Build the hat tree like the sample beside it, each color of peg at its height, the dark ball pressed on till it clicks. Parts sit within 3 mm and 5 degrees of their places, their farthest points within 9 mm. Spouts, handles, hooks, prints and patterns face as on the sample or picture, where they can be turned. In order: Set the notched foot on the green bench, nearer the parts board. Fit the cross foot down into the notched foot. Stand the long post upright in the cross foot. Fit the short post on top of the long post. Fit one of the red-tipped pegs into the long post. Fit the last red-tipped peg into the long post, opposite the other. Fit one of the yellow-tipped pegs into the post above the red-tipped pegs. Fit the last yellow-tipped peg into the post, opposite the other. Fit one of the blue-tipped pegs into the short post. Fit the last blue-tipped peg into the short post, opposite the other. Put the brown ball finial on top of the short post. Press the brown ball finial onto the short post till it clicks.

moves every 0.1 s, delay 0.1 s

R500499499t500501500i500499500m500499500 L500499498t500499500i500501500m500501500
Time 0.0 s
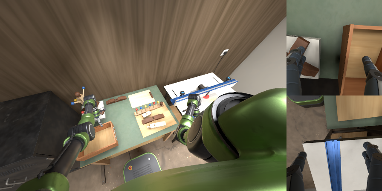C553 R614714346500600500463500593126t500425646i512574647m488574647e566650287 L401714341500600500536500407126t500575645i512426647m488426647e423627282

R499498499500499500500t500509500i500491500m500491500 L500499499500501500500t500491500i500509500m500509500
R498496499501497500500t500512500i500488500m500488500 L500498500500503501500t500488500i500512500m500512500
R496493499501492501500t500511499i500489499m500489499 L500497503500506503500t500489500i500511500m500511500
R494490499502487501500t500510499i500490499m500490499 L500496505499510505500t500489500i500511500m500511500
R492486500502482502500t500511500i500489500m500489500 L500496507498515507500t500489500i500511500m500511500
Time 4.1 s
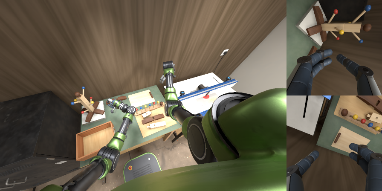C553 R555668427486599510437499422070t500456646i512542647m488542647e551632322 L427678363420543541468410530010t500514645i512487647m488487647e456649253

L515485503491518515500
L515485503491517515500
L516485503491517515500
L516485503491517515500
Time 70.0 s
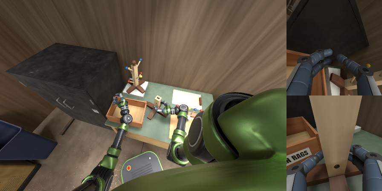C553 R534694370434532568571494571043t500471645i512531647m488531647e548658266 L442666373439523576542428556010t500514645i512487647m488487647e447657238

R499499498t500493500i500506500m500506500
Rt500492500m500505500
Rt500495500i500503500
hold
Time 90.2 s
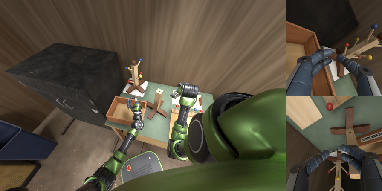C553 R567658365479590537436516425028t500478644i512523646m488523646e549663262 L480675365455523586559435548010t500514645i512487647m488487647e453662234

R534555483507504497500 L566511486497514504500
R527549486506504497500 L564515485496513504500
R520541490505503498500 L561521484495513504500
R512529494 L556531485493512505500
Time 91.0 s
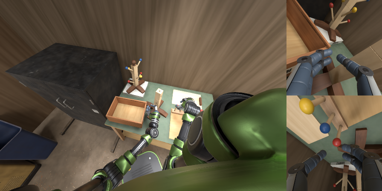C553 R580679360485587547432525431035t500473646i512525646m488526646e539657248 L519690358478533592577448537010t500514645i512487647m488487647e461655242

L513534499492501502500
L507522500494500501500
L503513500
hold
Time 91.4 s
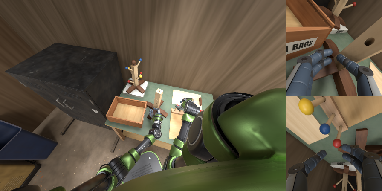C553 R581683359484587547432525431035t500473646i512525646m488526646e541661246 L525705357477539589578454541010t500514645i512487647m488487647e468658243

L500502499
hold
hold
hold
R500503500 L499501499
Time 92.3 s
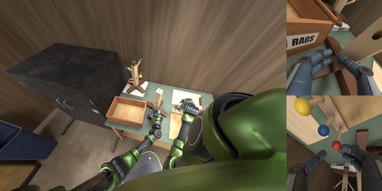C553 R581687360484587546432525431035t500473646i512525646m488526646e541661246 L525709357477541588578454542010t500514645i512487647m488487647e469657245

R498516503 L500508499
L499505499
hold
Lm500497501
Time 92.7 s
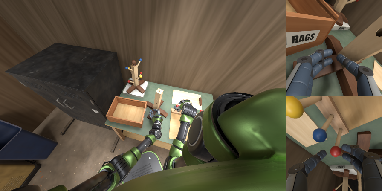C553 R579687362485587547432525431035t500473646i512525646m488526646e539656247 L524706359477540589579455541008t500514645i512487647m488490646e468652248

Lm500496501
hold
Lm500495501
Lm500495501
Rt500504500i500496500m500496500 Lm500494502
R500500500t500505500m500495500
Rt500505500i500496500 Lm500493502
R500501500t500505500i500496500m500495500 Lm500493502
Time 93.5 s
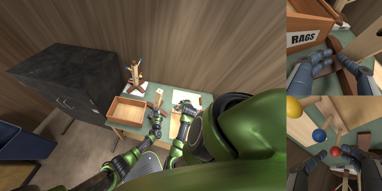C553 R579687363485587547432525431029t500477646i512522646m488522646e539657247 L524706359477541589579455541009t500514645i512487647m488489646e468652249

Rt500505500i500496500m500495500 Lm500493502
Rt500505500i500496500m500495500 Lm500492502
Rt500505500i500496500m500495500
Rt500500499i500496500m500499500
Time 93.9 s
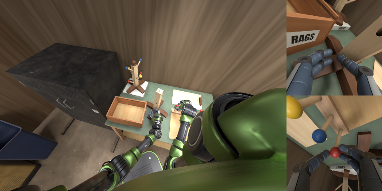C553 R579688363485587547432525431019t500482646i512518647m488517647e539657247 L524706359477541589579455541009t500514645i512487647m488488646e468652249

Rt500506498i500497499m500496499 L499504498
Rt500515493i500490496m500489495 Lm500492503
Rt500523490i500485494m500483493
Rt500517493i500488496m500486495 Lm500491503
Ri500488495
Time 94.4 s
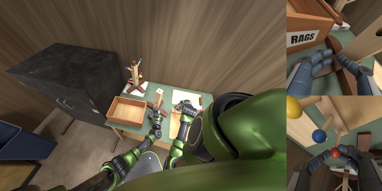C553 R579688363485587547432525431015t500485644i512517646m488516646e539657247 L524705359477541589579455541009t500514645i512487647m488488647e468652249

Rm500486495
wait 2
R500497499 L499506498
R500495499 L499507498m500491502
R500491499 L499508498
R500487500 L499509498
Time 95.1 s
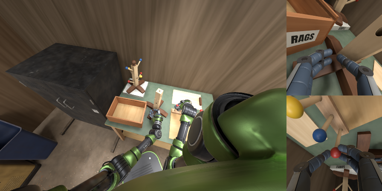C553 R579687362485587547432525431015t500484644i512517646m488517646e539657248 L524706359477540589579455541009t500514645i512487647m488488647e468652249

R499481501
R498478504499499499500 L499509498m500490503
R494477508497497498500
R488478515494494496500 Lm500489503
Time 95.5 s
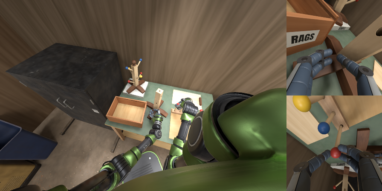C553 R579679364485588546433525431015t500484644i512517646m488517646e541657250 L525706359477540589579455541009t500514645i512487647m488488646e468652249

R481480524491491494500
R473484532489488492500
R465488540487486491500
R459491546486485490500 Lm500488503
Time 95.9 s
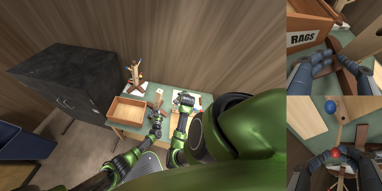C553 R571674373488594533444522420015t500484644i512517646m488517646e547658264 L525706359477540589579455541009t500514645i512487647m488488646e468652249

R453493549485485490500t500516493i500487495m500485494
R449494549485485489500t500518492i500486494m500484493
R445495546485486489500t500519492i500485494m500483493 Lm500488503
R442496542485487489500t500521490i500483493m500481492
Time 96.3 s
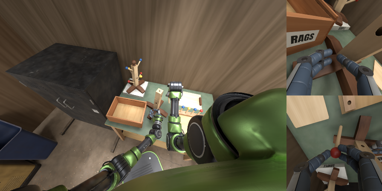C553 R554672389497599514462512408015t500485644i512516646m488516646e547655287 L525706359477540589579455541009t500514645i512487647m488488646e468652249

R438499535485488488500t500522490i500482493m500480492
R435502528486489487500
R433506519486489487500
R432510512486490486500 Lm500487504
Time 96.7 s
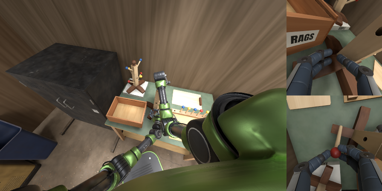C553 R533673399511599497475500403014t500485644i512516646m488516646e539648306 L525706359477540589579455541009t500514645i512487647m488488646e468652249

R435514505486491486500
R439517499485492485500
R447519494485494485500
R456519491484495485500
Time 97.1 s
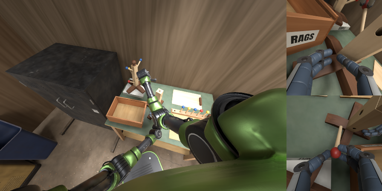C553 R514677400527595483483487402014t500485644i512516646m488516646e529642313 L525706359477540589579455541009t500514645i512487647m488488647e469652249

R468518490484496485500
R478516489485497487500
R488513490488498489500
R495510492491499492500
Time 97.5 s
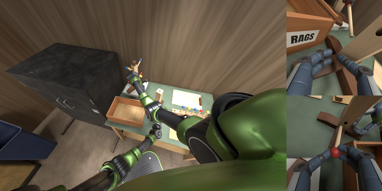C553 R502684394546583467485471406014t500485644i512516646m488516646e516632320 L525706357476540588579455542009t500514645i512487647m488488647e470652246

R499507494494500495500 Lm500486504
R501505496
R502503498498500499500 Lm500486503
hold
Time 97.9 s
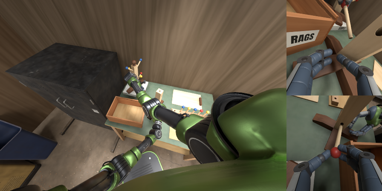C553 R502686392550578463484466407014t500485644i512516646m488516646e514629322 L525706357476540588579455542009t500514645i512487647m488488647e470652246

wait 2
Lm500485504
hold
R501500501
hold
R501500501
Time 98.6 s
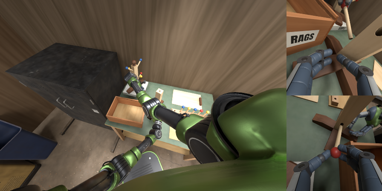C553 R502686392550578463484466407014t500485644i512516646m488516646e514629322 L525706357476540588579455542010t500514645i512487647m488488647e470652246

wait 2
R502501499
R503502498
R505504496499500499500
R506505495499501498500 Lm500485504
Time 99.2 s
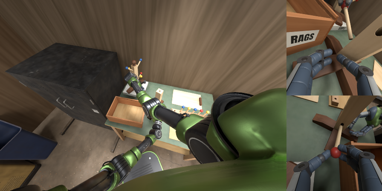C553 R503686392550578463484466407014t500485644i512516646m488516646e515629322 L525706357476540588579455542010t500514645i512487647m488488647e470652246

R507505495
R507505495499501499500
R508504494499500500500
R508503494
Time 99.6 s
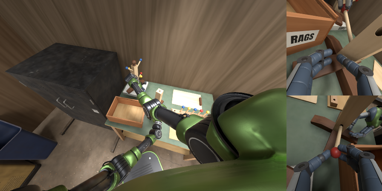C553 R505688390551577461482465408014t500485644i512516646m488516646e516631321 L525706357476540588579455542010t500514645i512487647m488487647e470652246

R507501495500500501500 Lm500484504
R506500496501500501500
R506501496
hold
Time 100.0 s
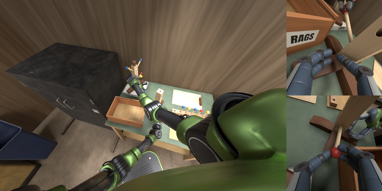C553 R506688389550577462483465408014t500485644i512516646m488516646e517633319 L525706357476540588579455542009t500514645i512487647m488488647e470652246

hold
hold
R504502498500500501500t500525487i500480491m500477489
R504501498501501502500t500528484i500478489m500474487
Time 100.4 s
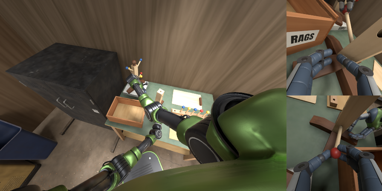C553 R507688389550578462483466408014t500485644i512515645m488516646e518634318 L525706357476540588579455542009t500514645i512487647m488488647e470652246

R506499497502501504500t500529484i500477489
R508496496504500507500i500478490
R511493493507500510500
R513490491509500512500
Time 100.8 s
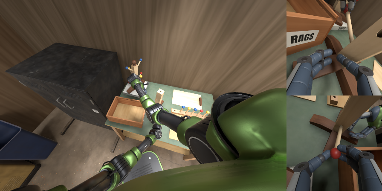C553 R508686388543583466485469406013t500485644i512515645m488515645e522638315 L525706357476540588579455542009t500514645i512487647m488488647e471652246

R515490489509500513500 Lm500483504
R517491488509500513500
R517494488508500512500 Lm500483503
R517497488508500511500
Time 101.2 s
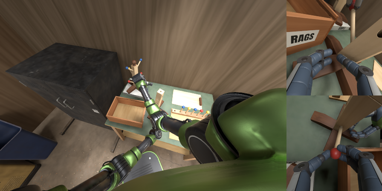C553 R512682386529593476489478403013t500485644i512514645m488515645e529645306 L525706357476540588579455542009t500514645i512487647m488488647e471652246

R515501489506500509500
R514503490505500507500
R512505492503500505500 Lm500483504
R510506493502500503500
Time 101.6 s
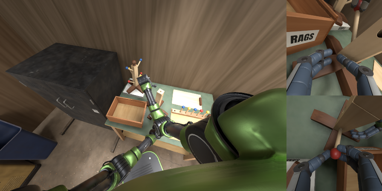C553 R514681384521596482491484402013t500485644i512514645m488515645e533649301 L525706357476540588579455542010t500514645i512487647m488487646e470652246

R509507494
R507507495
Lm500483504
hold
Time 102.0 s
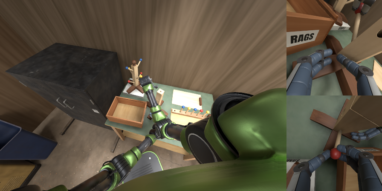C553 R516682383518597484491485402013t500485644i512514645m488515645e535651298 L525706357476540588579455542010t500514645i512487647m488487646e470652247

hold
R502503499t500515494i500489496m500486495
R501501500t500499500i500500501m500499500
R500500500t500499500i500501500m500501500
R500500500500499500500t500498500i500503500m500502500 Lm500483504
R500500500t500498500i500504500m500503500
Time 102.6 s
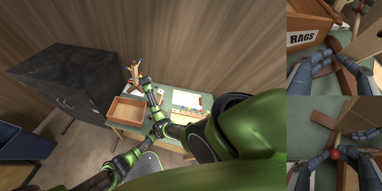C553 R517681385519597483490485402018t500482645i512515645m488518646e534650300 L525705359477540589579455541010t500514645i512487647m488487647e469652249

Rt500493500i500509500m500507500
Rt500491501i500508501m500509501
Rt500494501i500506501m500506501
Ri500504501
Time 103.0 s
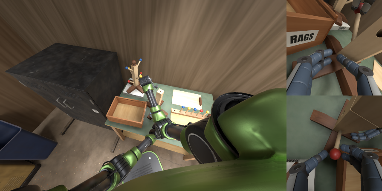C553 R516681385519597483490485402032t500475645i512523646m488525646e534650300 L525705359477540589579455541010t500514645i512487647m488487647e469652249

Rt500499500
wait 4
R499498501 Lm500484504
R498495502
R499488506500502501500
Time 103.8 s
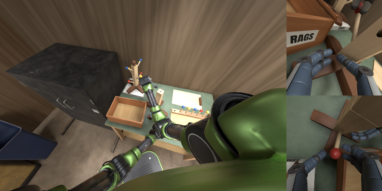C553 R516681385519597483490485402036t500473645i512526647m488526647e533650300 L525705359477540589579455541010t500514645i512487647m488487647e469652249

R502482510500503501500
R510476516500506501500
R519474520500508502500
R533475523501511502500
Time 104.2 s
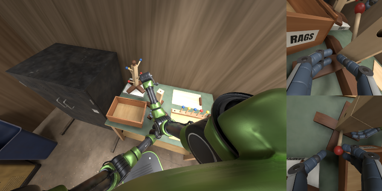C553 R519674390516597482485485402036t500473645i512526647m488526647e533647306 L525705359477540589579455541010t500514645i512487647m488487647e469652249

R546479522501513503500
R557486517502514503500
R564492509503515502500
R568497499503515502500
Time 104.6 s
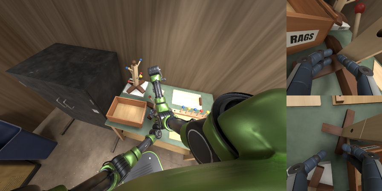C553 R536668396510598482470486406036t500473645i512526647m488526647e539645311 L525705359477540589579455541010t500514645i512487647m488487647e469652249

R569500490503514501500
R568502483504514501500
R566503477504514501500
R565504472504514501500
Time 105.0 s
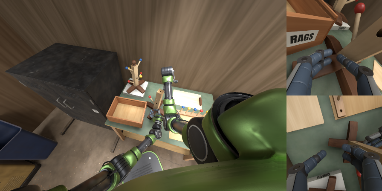C553 R559668391505599485454489412036t500473645i512526647m488526647e548648306 L525705359477540589579455541010t500514645i512487647m488487647e468652249

R564504469503514500500
R564504467503514500500
R563504467503514500500 Lm500485505
R562504466504514500500
